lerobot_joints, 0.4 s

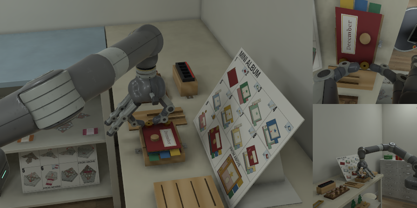R joints 18 61 82 91 -92 100 -155, 568 288 60, 0 0 -100, -97 -24 0, 25, tips 0 -26 157, 30 124 157, 0 23 160, -30 123 158. Torso joints 655. Base. Camera 612 -726 746, -1 86 -52, 100 0 -3
{"j1.pos": 17.7, "j2.pos": 60.9, "j3.pos": 82.5, "j4.pos": 90.6, "j5.pos": -91.5, "j6.pos": 100.1, "j7.pos": -155.4, "grip.pos": 16, "thumb_x.pos": 0.0, "thumb_y.pos": -25.7, "thumb_z.pos": 157.5, "index_x.pos": 30.3, "index_y.pos": 124.4, "index_z.pos": 157.0, "middle_x.pos": 0.0, "middle_y.pos": 22.6, "middle_z.pos": 160.2, "ring_x.pos": -30.3, "ring_y.pos": 123.5, "ring_z.pos": 158.2, "t1.pos": 655.1, "forward.pos": 0.0, "left.pos": 0.0, "turn_left.pos": 0.0}

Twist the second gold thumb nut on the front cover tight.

{"j1.pos": 17.7, "j2.pos": 60.7, "j3.pos": 82.4, "j4.pos": 90.7, "j5.pos": -91.3, "j6.pos": 100.0, "j7.pos": -151.8, "grip.pos": 10, "thumb_x.pos": 0.0, "thumb_y.pos": -20.7, "thumb_z.pos": 157.5, "index_x.pos": 30.3, "index_y.pos": 124.1, "index_z.pos": 157.8, "middle_x.pos": 0.0, "middle_y.pos": 17.6, "middle_z.pos": 160.2, "ring_x.pos": -30.3, "ring_y.pos": 125.1, "ring_z.pos": 156.5, "t1.pos": 655.1, "forward.pos": 0.2, "left.pos": 0.0, "turn_left.pos": 0.0}
